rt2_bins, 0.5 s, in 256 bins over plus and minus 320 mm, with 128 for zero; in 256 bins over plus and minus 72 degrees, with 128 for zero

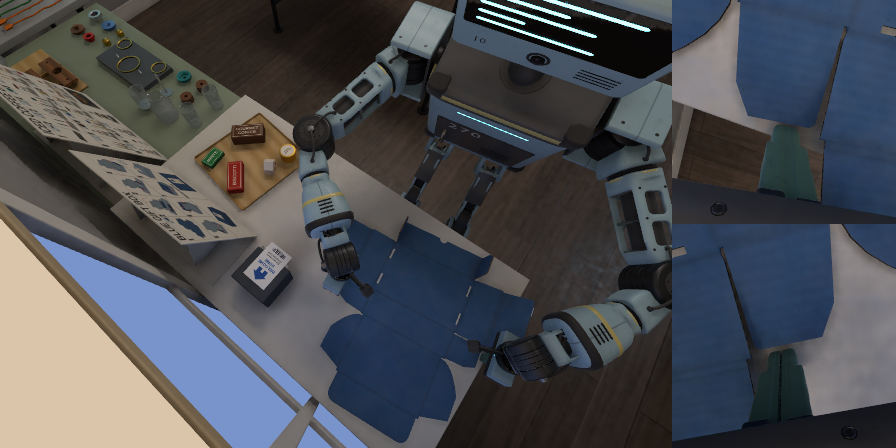R 601 -164 12, -1 -1 -100, 100 2 -1, 0. L 594 265 12, 1 -1 -100, -100 0 -1, 0. Base. Camera 789 -59 915, -34 -21 -92, -50 87 -1

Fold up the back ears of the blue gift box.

0 128 134 127 128 128 128 243 128 122 127 128 128 128 254 128 128 128
